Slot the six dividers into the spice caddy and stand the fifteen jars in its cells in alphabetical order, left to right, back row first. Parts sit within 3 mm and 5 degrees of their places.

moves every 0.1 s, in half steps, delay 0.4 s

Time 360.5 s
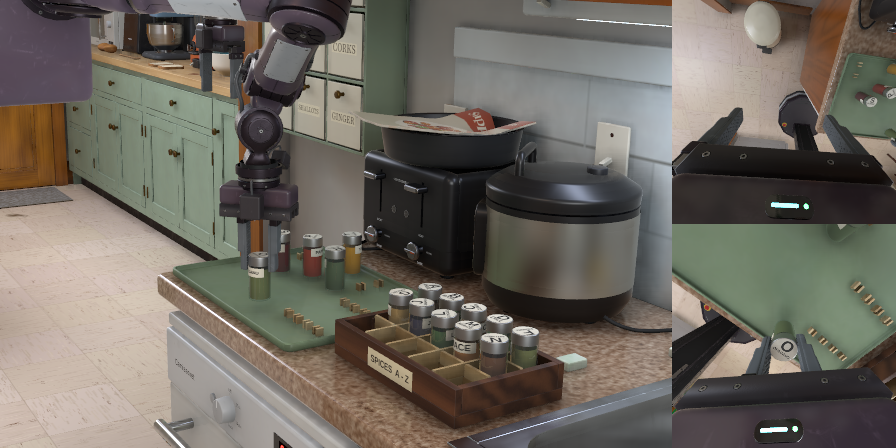C515 R474610615500600500597500476033e493509551 L447562729500600500555500417110e375473731

R567482427e462490429
R568490425e461498437
R568494425
R568494425
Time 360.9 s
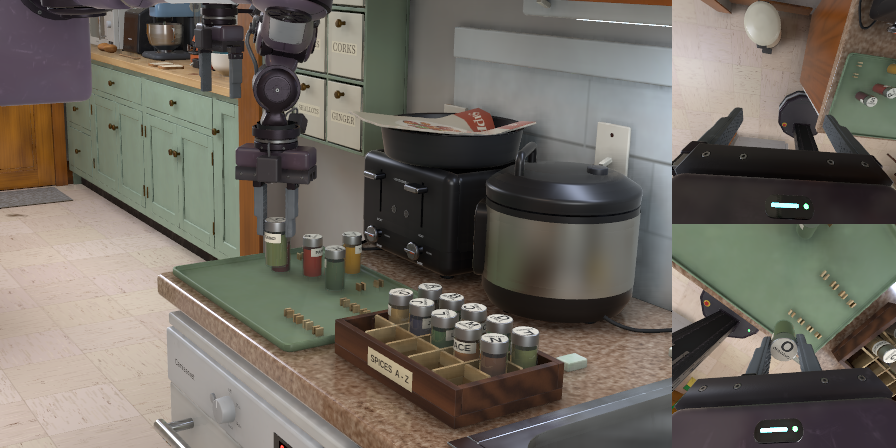C515 R485597605500600500597500476033e487503535 L447562729500600500555500417110e375473731

R567494427
R561494433
R554496439
R542500454
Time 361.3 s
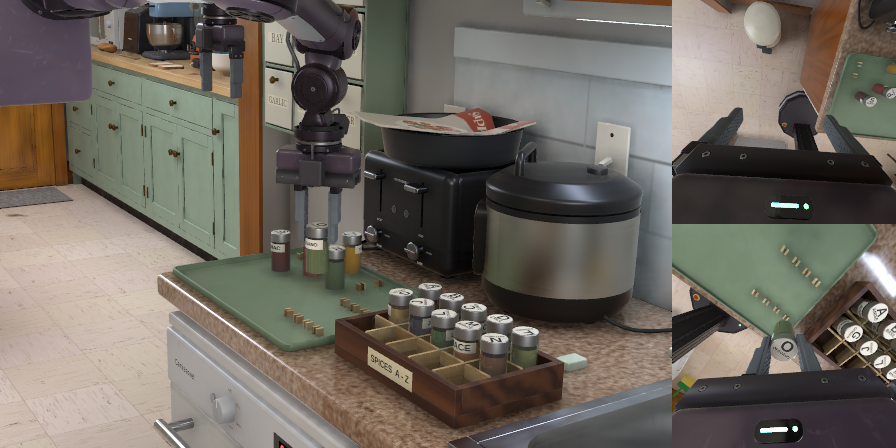C515 R498596590499600500597501476033e480503524 L447562729500600500555500417110e375473731

R528504470
R512504483
hold
hold
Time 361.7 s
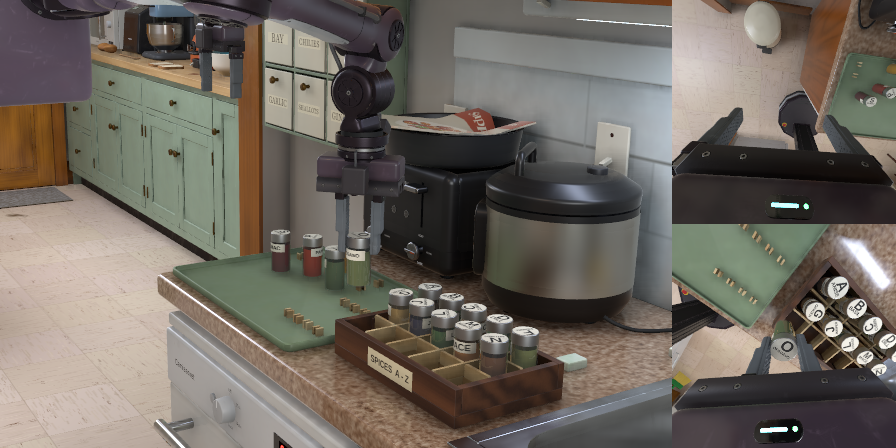C515 R512595575499600500597501476033e473504517 L447562729500600500555500417110e375473731

hold
hold
hold
R497496501
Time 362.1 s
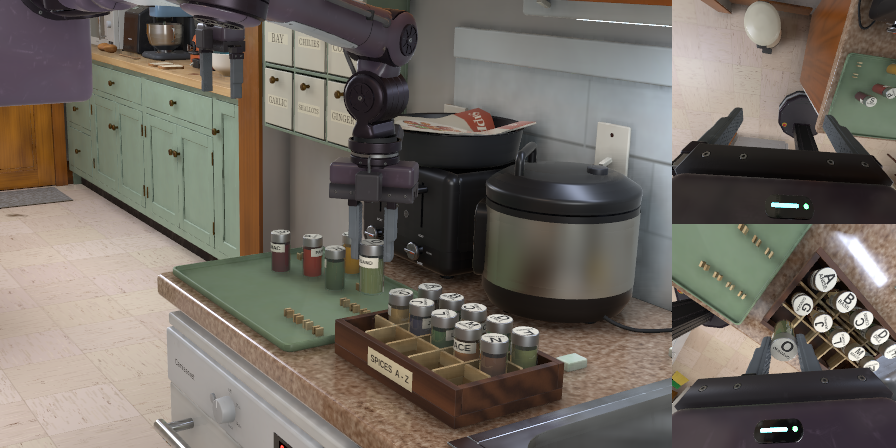C515 R515596572500600500597500476033e472504516 L447562729500600500555500417110e375473731

R497496503
hold
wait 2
R496520499
R495544496
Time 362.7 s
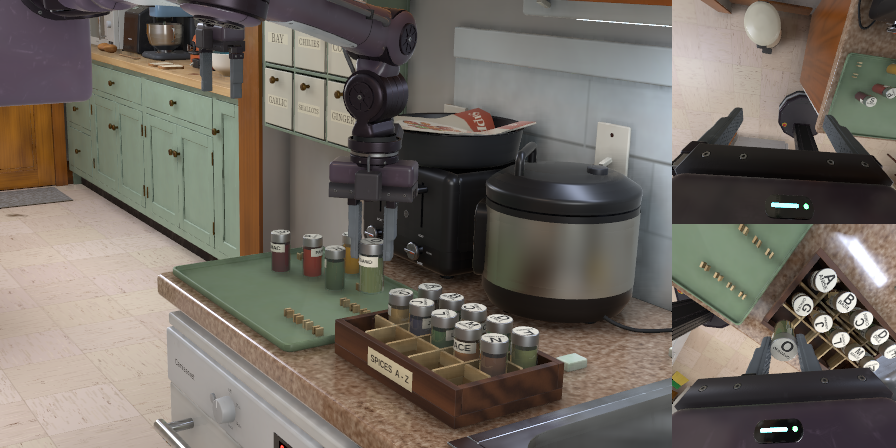C515 R515596573500600500597500476033e472504516 L447562729500600500555500417110e375473731

R495562496
R498568499
R498558499
R497538501e517504517
R496518501e512498513
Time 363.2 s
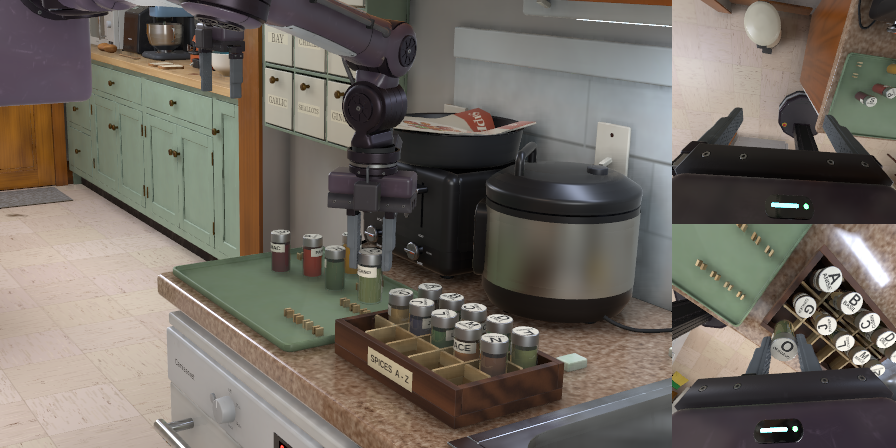C515 R515601572500600500597500476033e473505517 L447562729500600500555500417110e375473731

hold
hold
hold
R498500499
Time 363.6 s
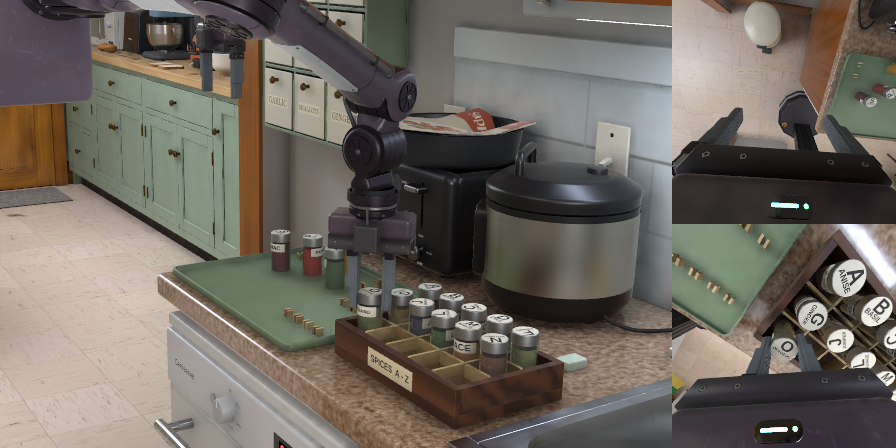C515 R515614572499600500597501476033e476507521 L447562729500600500555500417110e375473731

R498502499
R496502499
R496502499500500500510
R496502501500500500509
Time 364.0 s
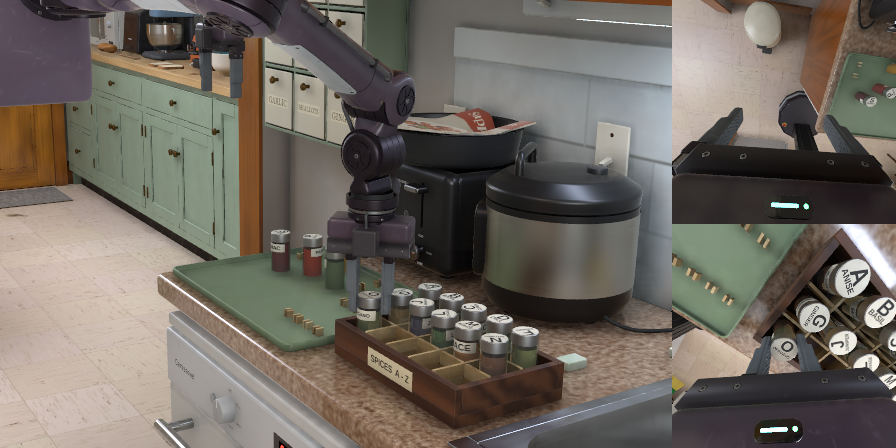C515 R515615572500600500597500476033e477506521 L447562729500600500555500417110e375473731

hold
hold
hold
R498498499
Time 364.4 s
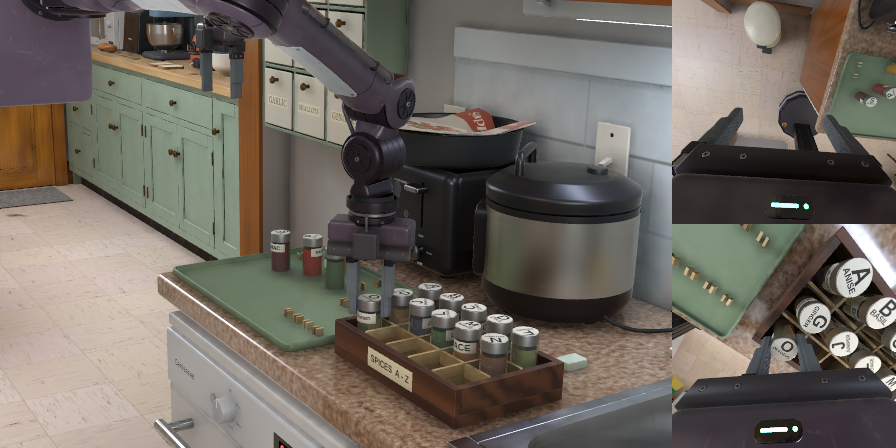C515 R515616572500600500597500476033e477506521 L447562729500600500555500417110e375473731

hold
hold
hold
R497474501
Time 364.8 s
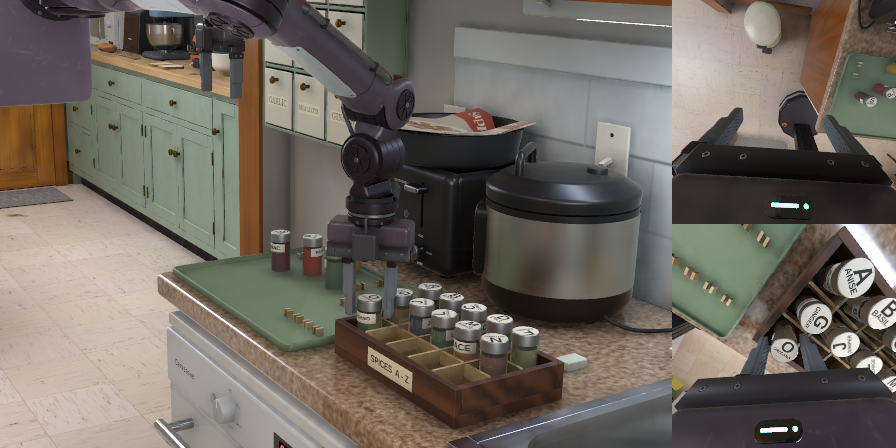C515 R515616572500600500597500476042e477506521 L447562729500600500555500417110e375473731

R495450507
R490442533
R482446561498500499506
R477466587
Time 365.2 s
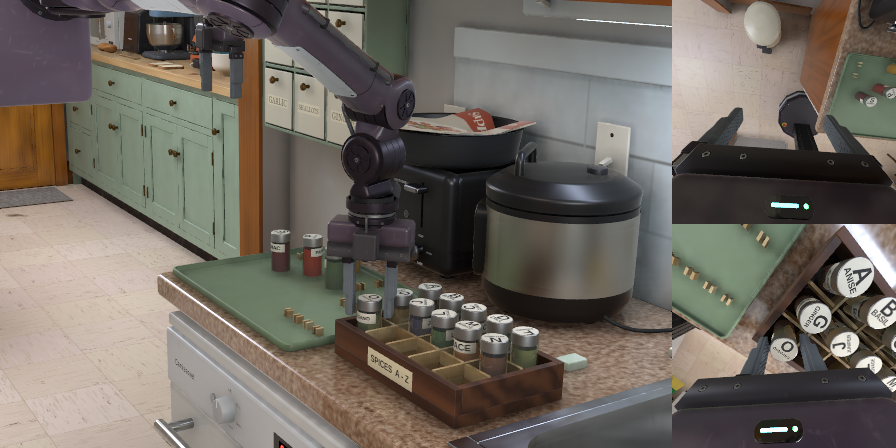C515 R515614572500600500597500476042e476506520 L447562729500600500555500417110e375473731

R473488603500500500500e553492566
R472498607e552494579
R472498607e549494588
R471498604
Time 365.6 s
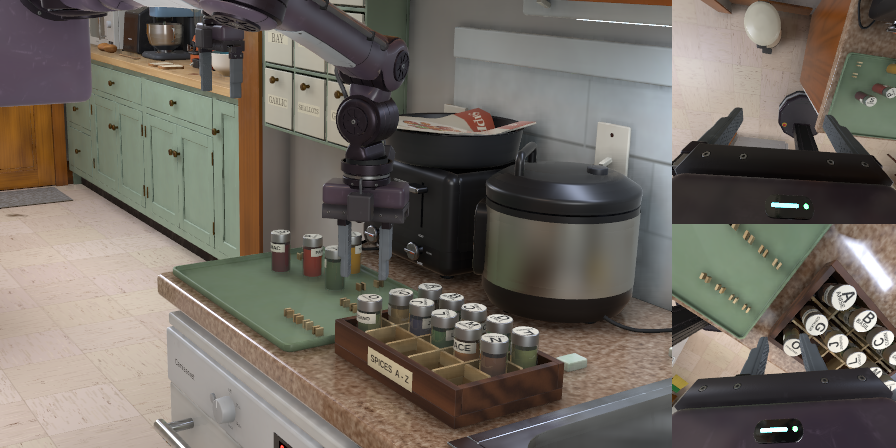C515 R512604581500600500597500476042e477505522 L447562729500600500555500417110e375473731

R471498604
R471500604
R471498604
R471498604e517504604
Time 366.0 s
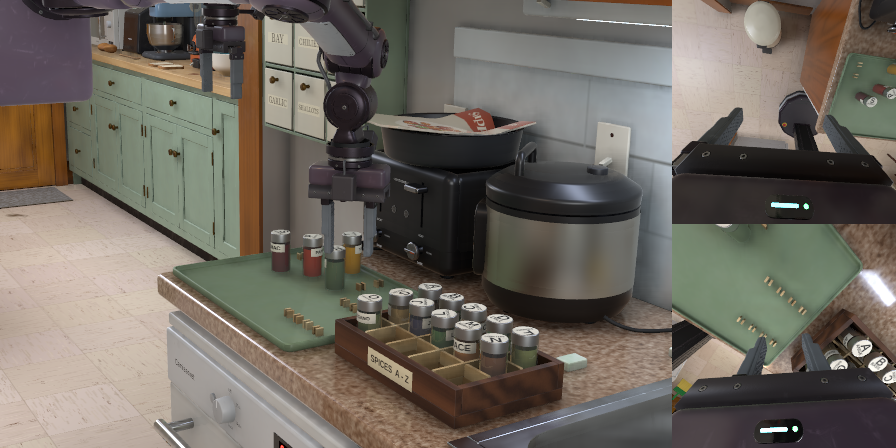C515 R507603605500600499597500476048e488503538 L447562729500600500555500417110e375473731

R472498605e510502608
R474500599e500508600
R476502589e493512589
R478508577e488510581
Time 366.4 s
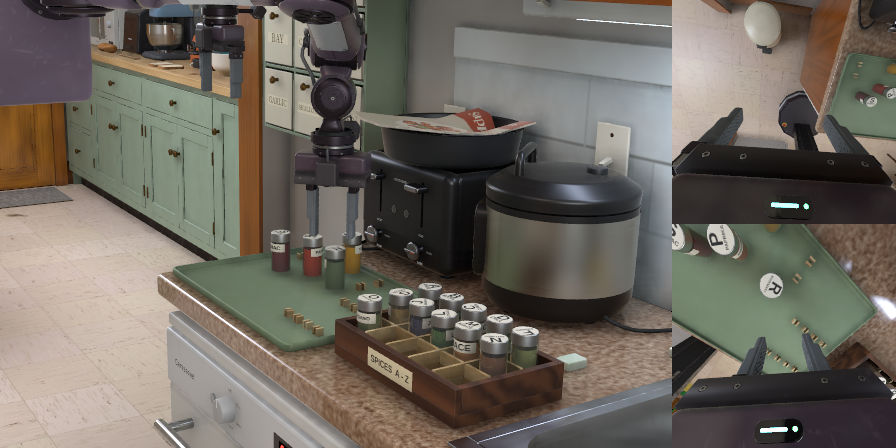C515 R500603632500600499597500476048e495505564 L447562729500600500555500417110e375473731

R480514567
R485522552
R490526533
R495516513
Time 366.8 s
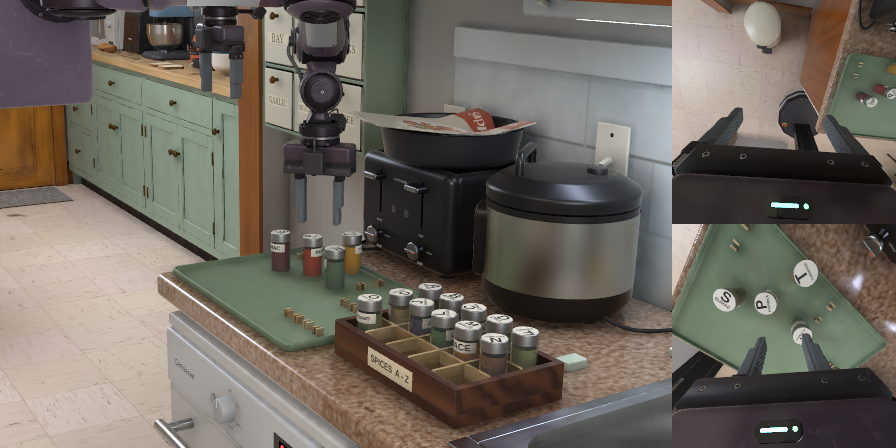C515 R496604651500600499597500476048e495506580 L447563729500600500555500417110e374474731

R500504500
R499500496
hold
hold
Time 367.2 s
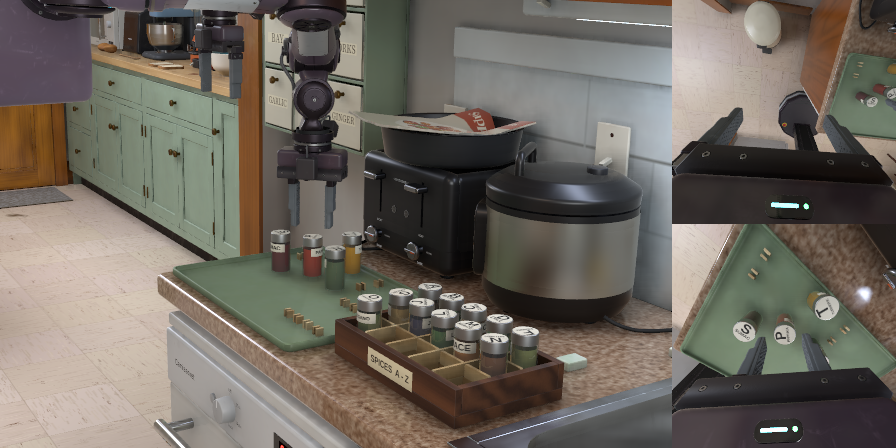C515 R493609661500600499597500476048e492509593 L447563729500600500555500417110e375473731

hold
R499498496
R502498494
hold
hold
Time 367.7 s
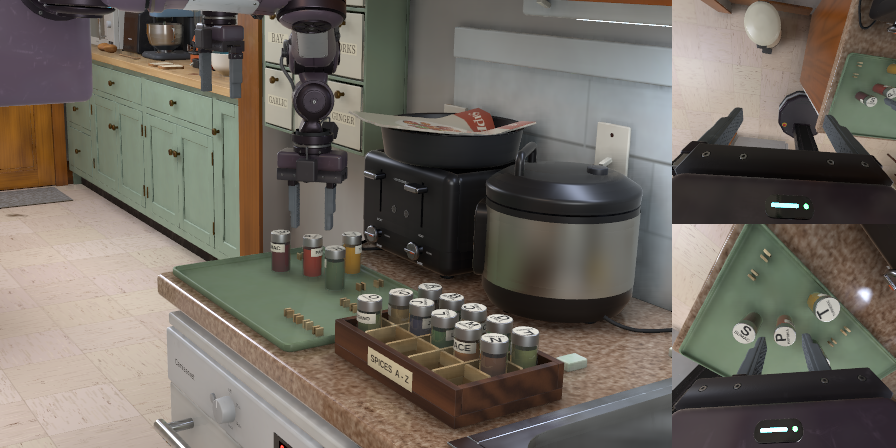C515 R493609661500600500597500476048e492510593 L447562729500600500555500417110e374473731

hold
R497520497
R497542497
R497544497
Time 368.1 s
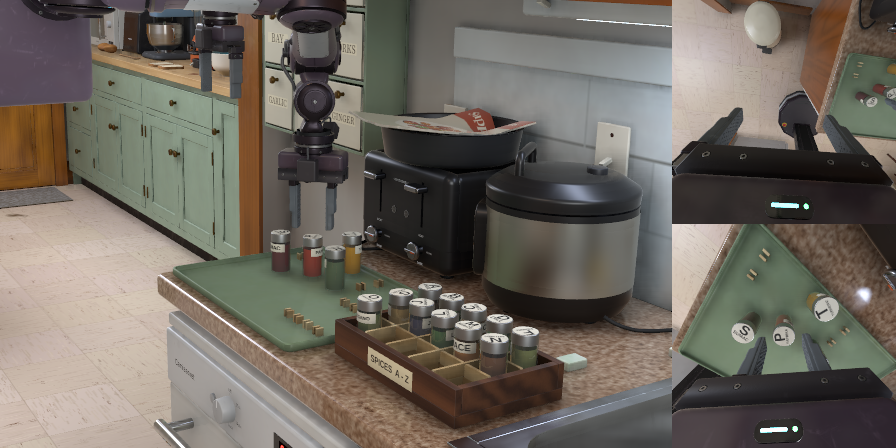C515 R493609661500600500597500476048e492510593 L447562729500600500555500417110e375473731

R499534497
R499520497
hold
R499498497
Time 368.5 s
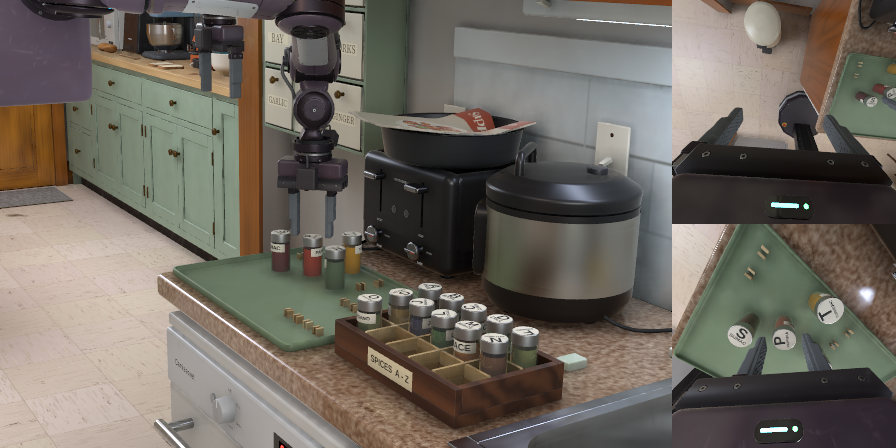C515 R493615661500600499597500476048e491514594 L447562729500600500555500417110e375473731

R499498497500500500474
R499498497
hold
hold
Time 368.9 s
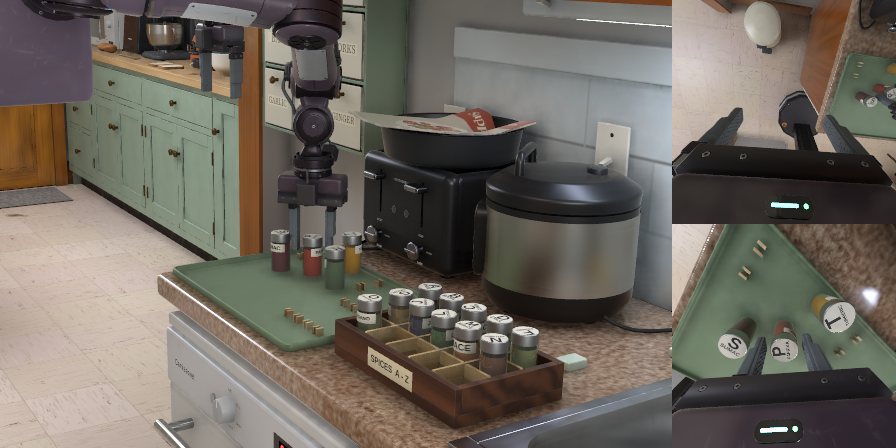C515 R493619661500600500597500476048e491516595 L447562729500600500555500417110e375473731

hold
hold
hold
hold
R499476497
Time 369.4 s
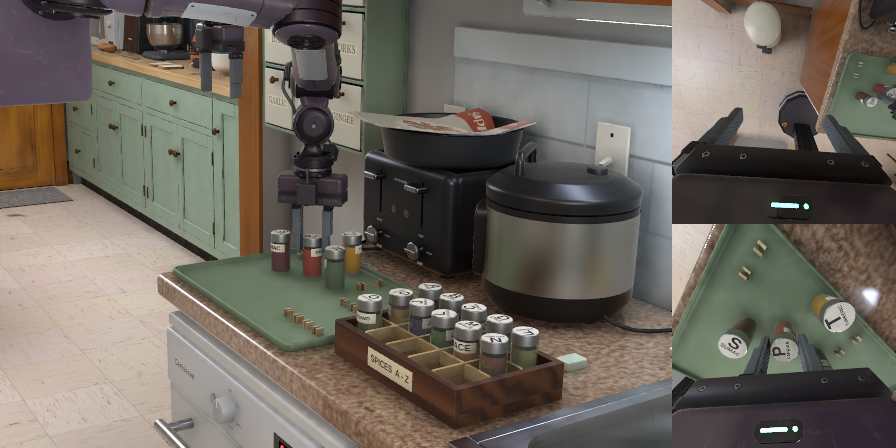C515 R493619661500600499597500476033e491515595 L447562729500600500555500417110e375473731

R499452496
R502430488e509460482
R505418474e512454472
R511426451e514456450 Le509504499
R519446426e513452435
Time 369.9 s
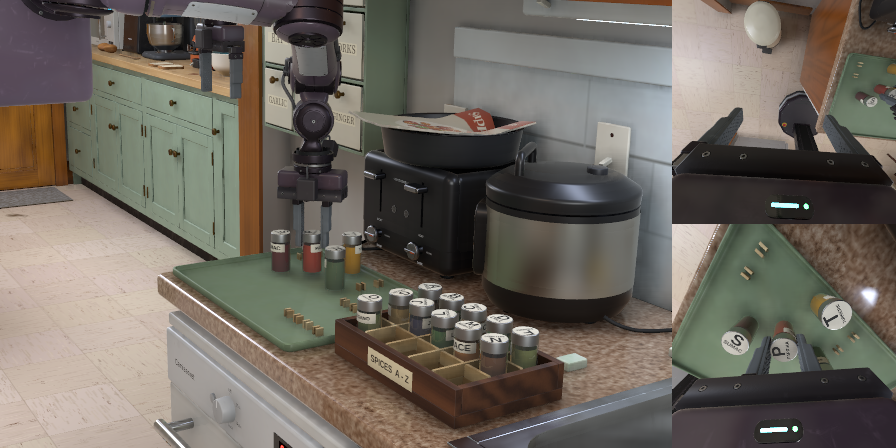C515 R493616661500600500597500476033e491515595 L447562729500600500555500417110e375473731

R525468409e510460425
R525486403e506478413
R527494401
R526496401
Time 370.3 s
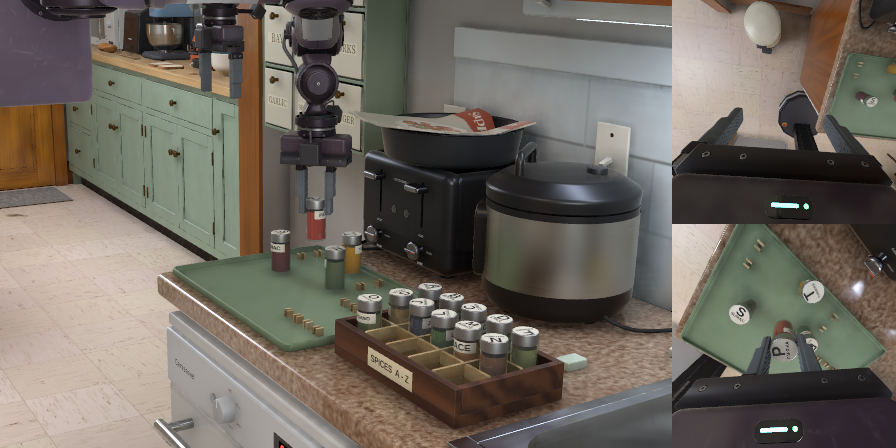C515 R495600653501600500597499476033e494505586 L447562729500600500555500417110e374473731

R526494401
R526496401
R527496403e478496420
R526496401e473496422
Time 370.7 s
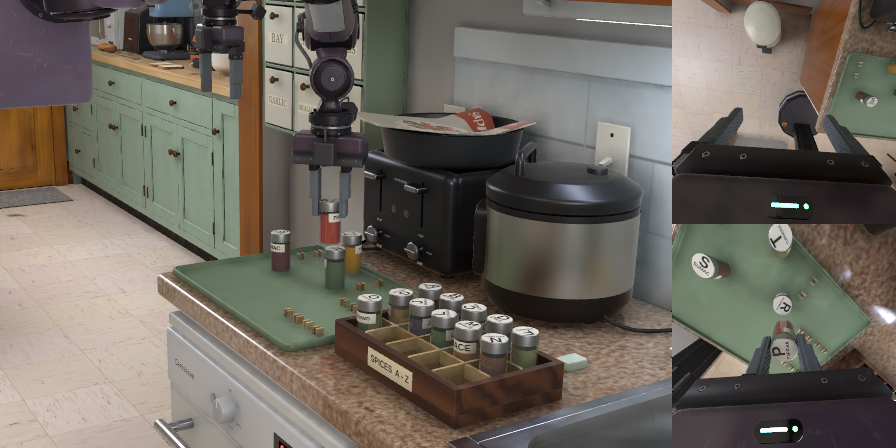C515 R501597632500600500597500476033e495499566 L447562729500600500555500417110e374474731

R525494403e469502427
R525496403e465510428
R526494401
R525494403
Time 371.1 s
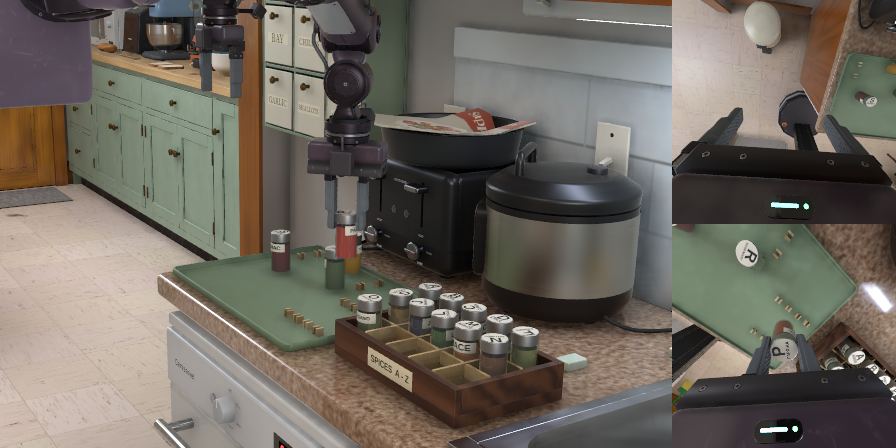C515 R508596610500600500597500476033e491499546 L447562729500600500555500417110e374474731

R526496405
R525496409
R521496418
R517498430
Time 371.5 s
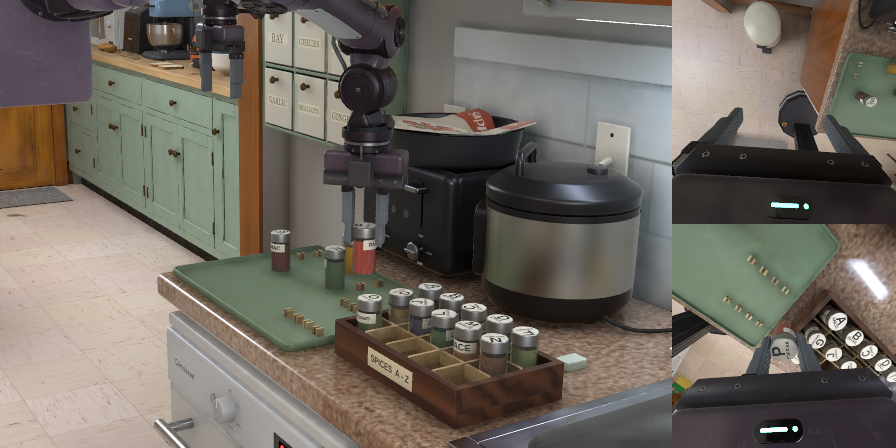C515 R515595585500600500597500476033e480501525 L447562729500600500555500417110e375474731

R512502445
R508504460
R503502480
hold
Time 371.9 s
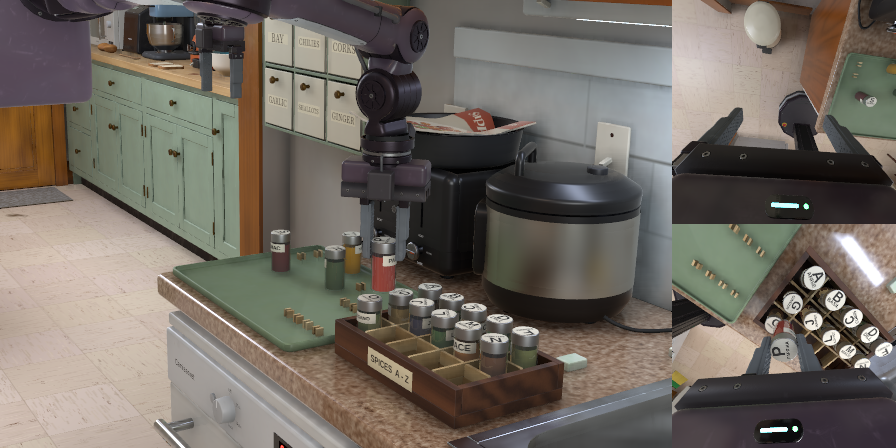C515 R519595568500600500597500476033e473504517 L447562729500600500555500417110e375474731

hold
hold
hold
hold
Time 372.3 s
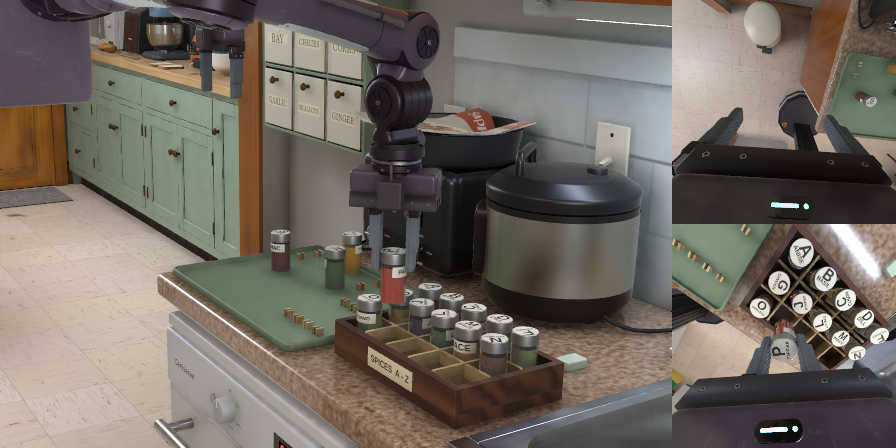C515 R522596561500600500597500476033e469505514 L447562729500600500555500417110e375474731

R495498502
R494496504
hold
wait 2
R496520499
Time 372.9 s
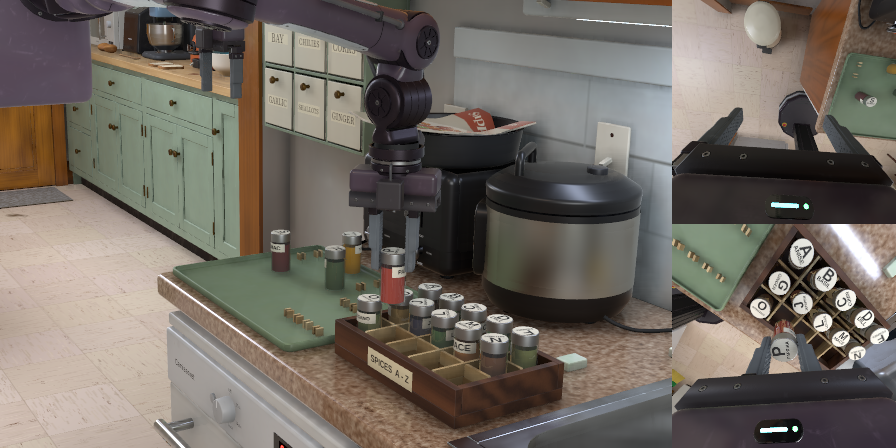C515 R521596561500600500597500476033e469505514 L447562729500600500555500417110e375474731

R496544499
R496562499
R497568501
R496558501
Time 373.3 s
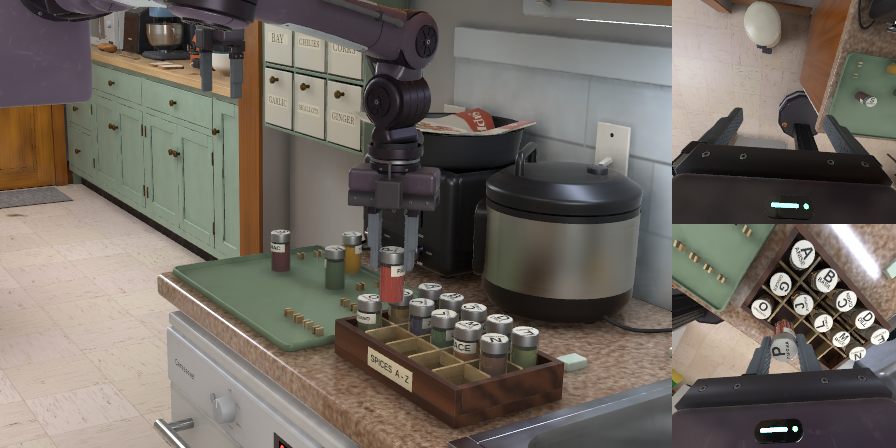C515 R521598562500600500597500476033e470505514 L447562729500600500555500417110e375474731

R496538501
R496518501
hold
hold
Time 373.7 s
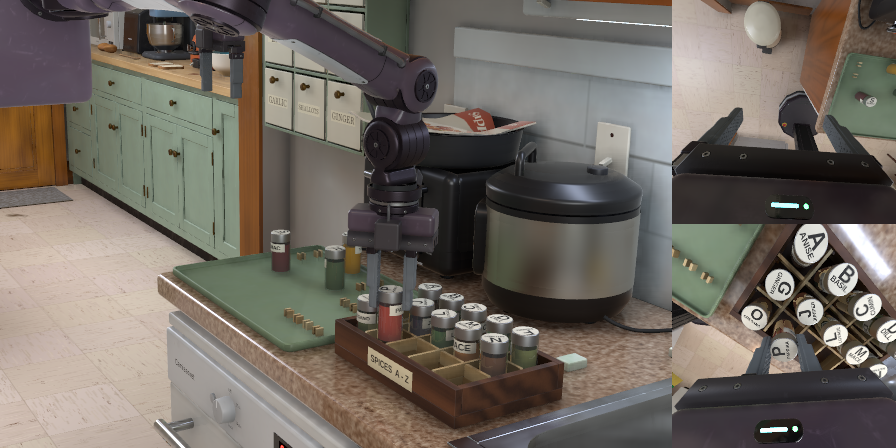C515 R521612561499600500597500476033e474506518 L447562729500600500555500417110e375474731

hold
R498500499
R498502499
R498502499
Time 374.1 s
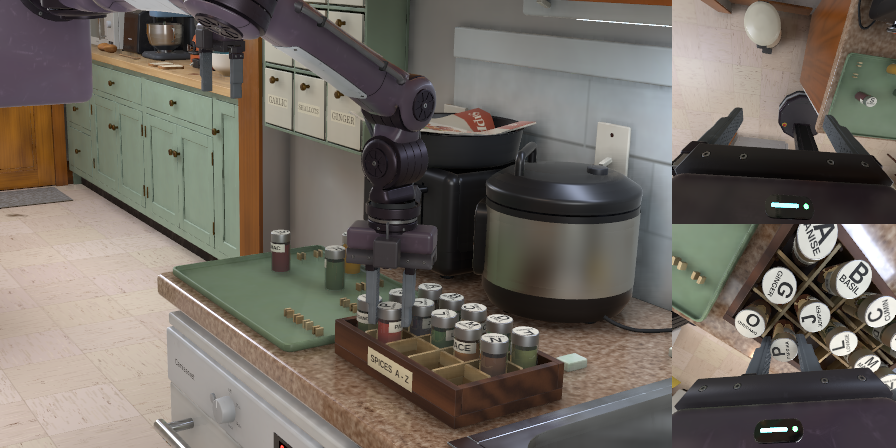C515 R521615561500600500597500476033e474506518 L447562729500600500555500417110e375474731

R496502499500498500510
R496500501500498500509
hold
hold
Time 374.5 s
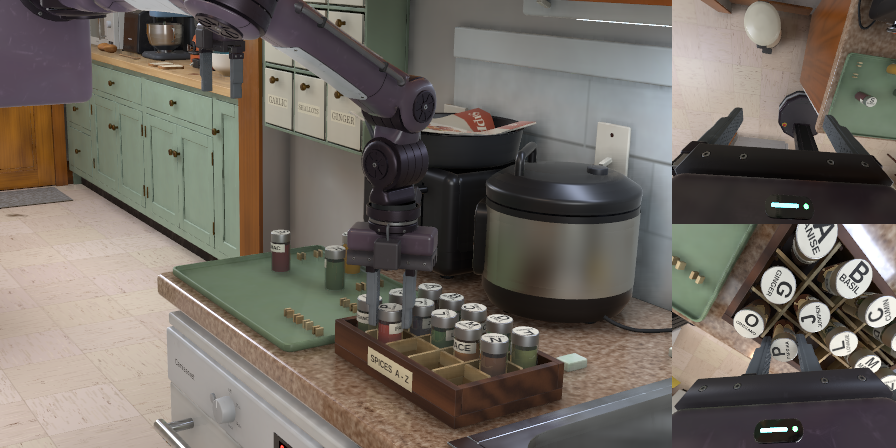C515 R521616561500600500597500476033e474506518 L447562729500600500555500417110e375474731

hold
hold
hold
hold
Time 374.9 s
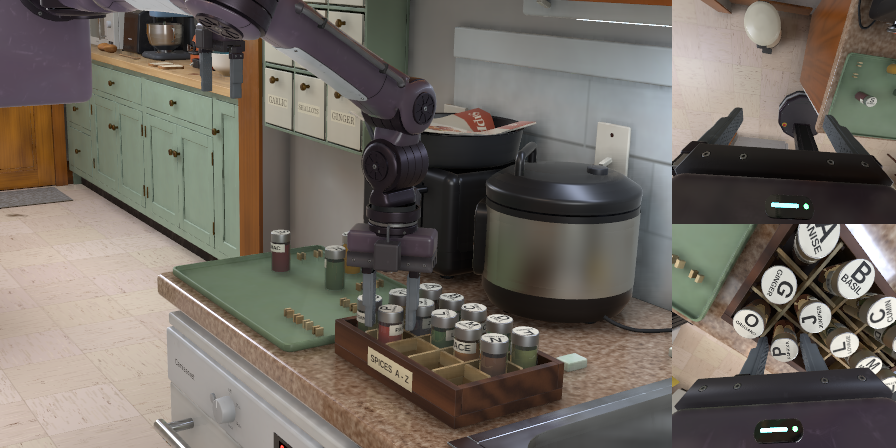C515 R521616561500600500597500477042e474507519 L447562729500600500555500417110e375474731

R496476499
R496456505501500498506
R491450524
R486456550
R481474576
R478492594
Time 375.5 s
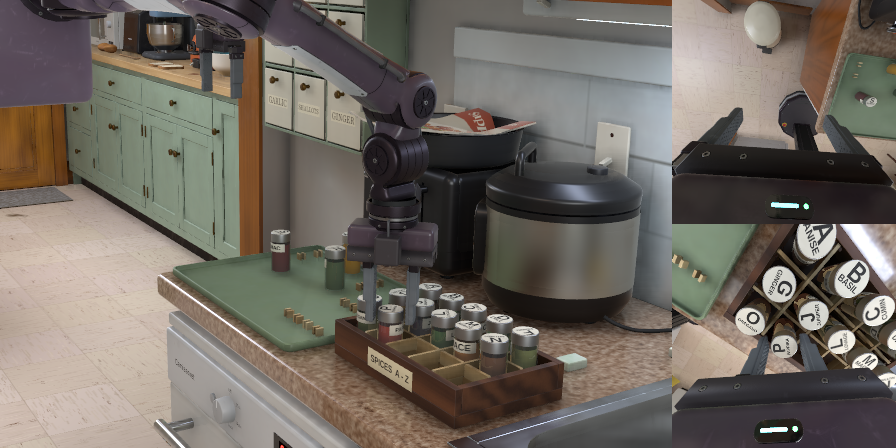C515 R521612562500600500597500477042e473506517 L447562729500600500555500417110e375474731

R476498600e552494562
R474498599e551494565
R473500597e545496570
R473498597e543498575
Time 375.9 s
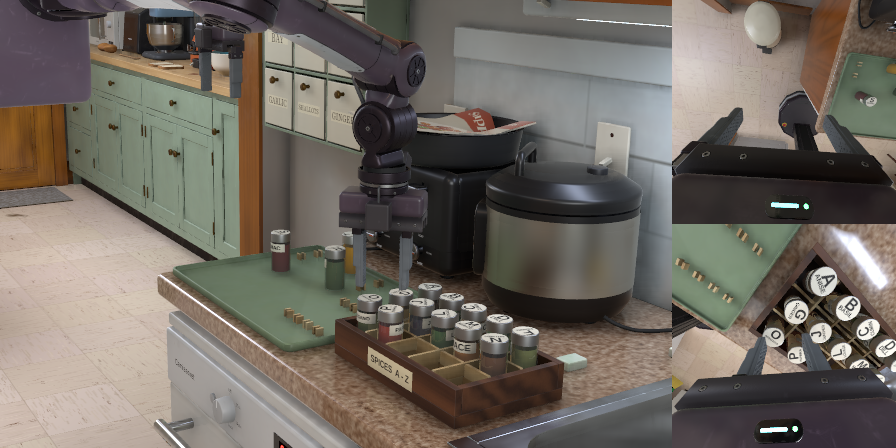C515 R518606574501600500597499477048e475505519 L447562729500600500555500417110e375474731

R473496597e539500580
R475498597e538504584
R475500597e528508587
R475498597e525506590
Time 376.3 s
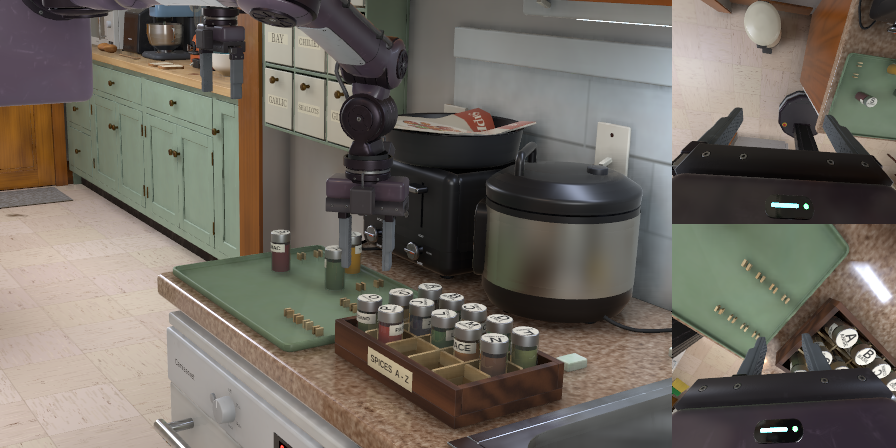C515 R513606596500600500597499477048e485504533 L447562729500600500555500417110e375473731

R477498592e517508587
R480500584e512510583
R480504573502500501500e507510575
R481506563e504510572
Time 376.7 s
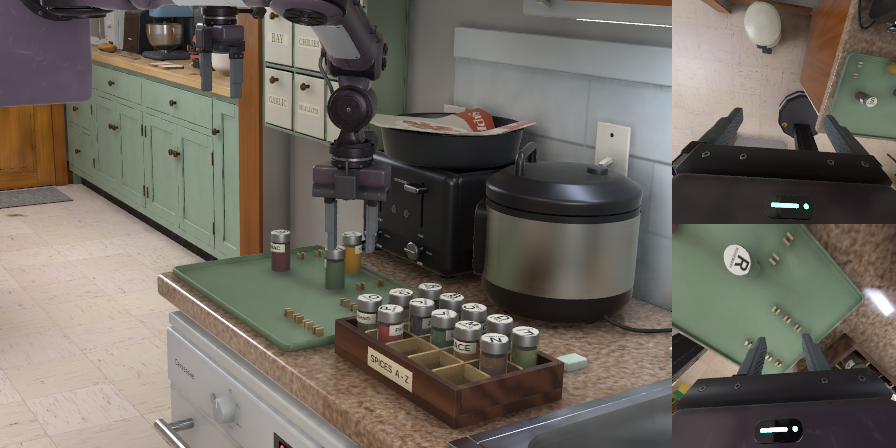C515 R507606621500600500597499477048e494505555 L447562729500600500555500417110e375473731

R486510550
R490516535
R496510518
hold
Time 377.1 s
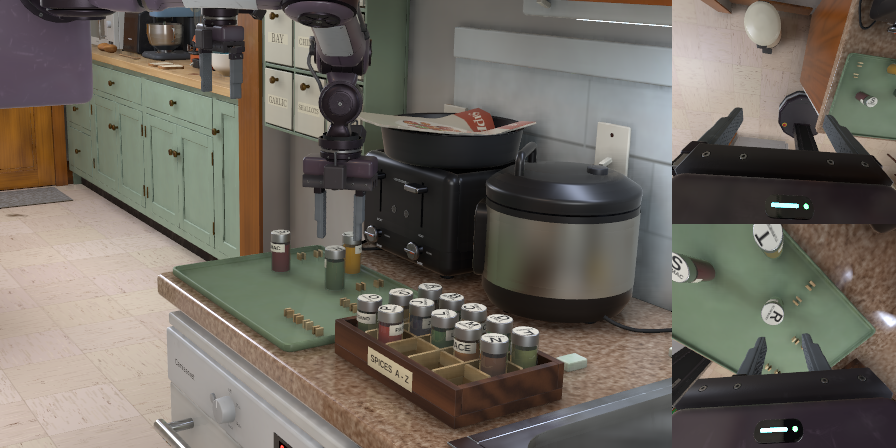C515 R504607637500600500597500477048e496506568 L447562729500600500555500417110e374474731

hold
hold
hold
hold
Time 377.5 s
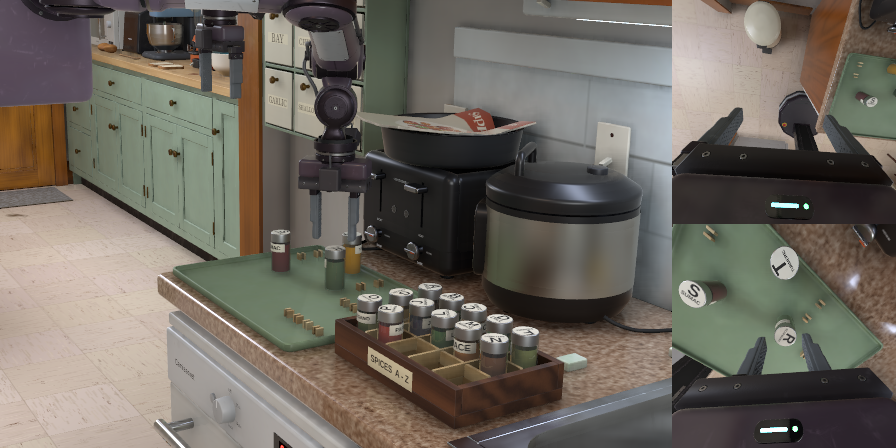C515 R502609644500600500597500477048e495508577 L447562729500600500555500417110e374473731

R499500497
R501500496
hold
hold
hold
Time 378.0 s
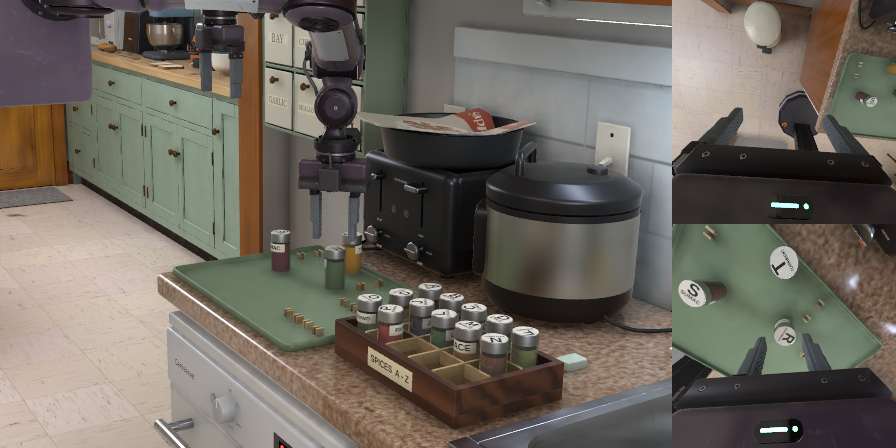C515 R503609643500600500597500477048e495508576 L447562729500600500555500417110e374473731

R497520497
R499540497
R498544499
R498536499
R497520497
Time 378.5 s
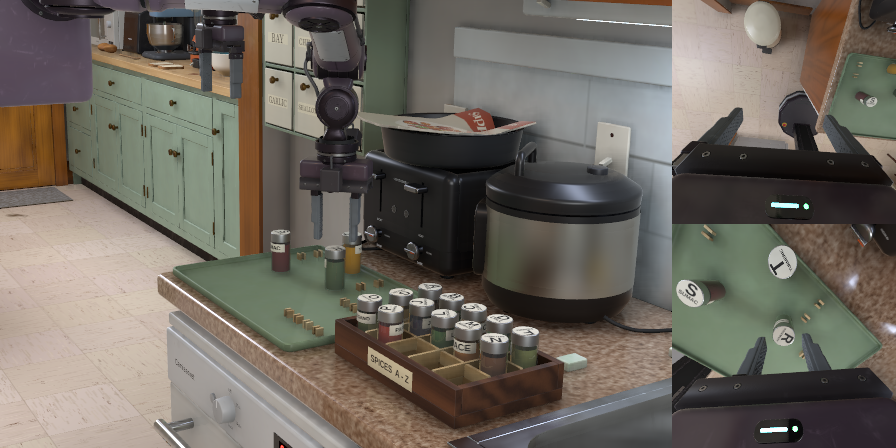C515 R503609643500600500597500477048e495508576 L447562729500600500555500417110e374473731

hold
R499498497
R499498497500502500474
R498498499
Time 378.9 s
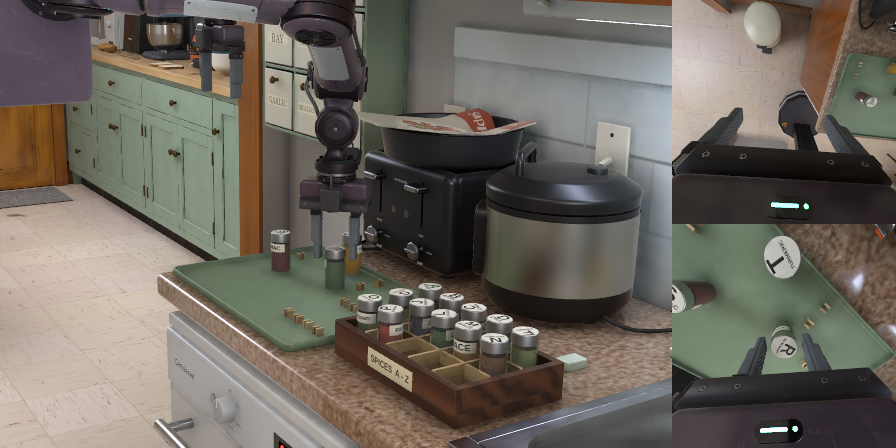C515 R503618643500600500597500477048e495513578 L447562729500600500555500417110e375473731

hold
hold
hold
hold
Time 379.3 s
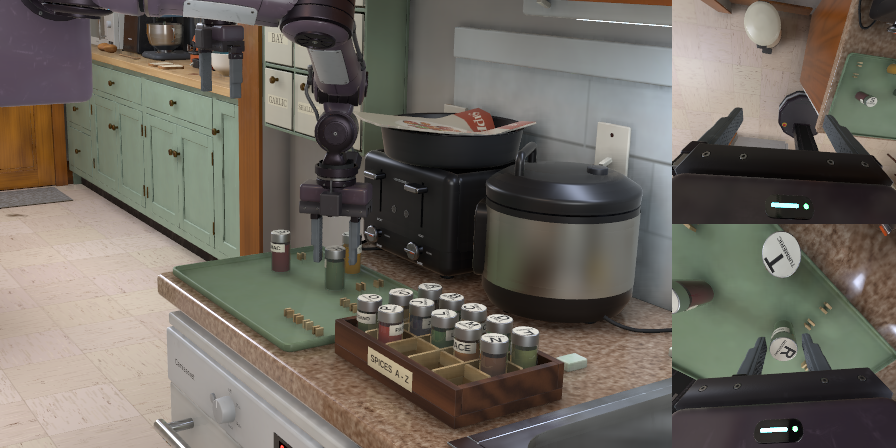C515 R503619643500600500597500476048e495514578 L447562729500600500555500417110e374473731

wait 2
R499476497
R499450496
R502426488e504458482
R503416474
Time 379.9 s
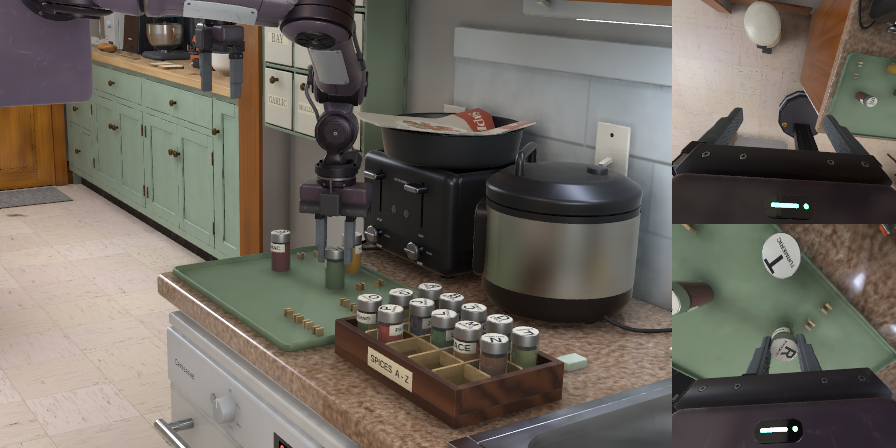C515 R503619643500600500597500476032e495514578 L447562729500600500555500417110e375473731

R511426447
R518448421
R523470406
R526488399
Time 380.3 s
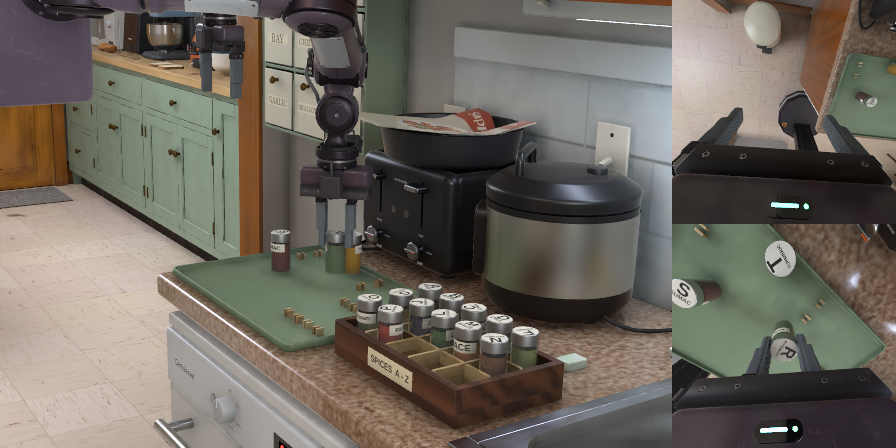C515 R504607642500600500597500476032e496506572 L447562729500600500555500417110e374473731

R527496397e481490425
R524494398e476490425
R524492400
R524494400
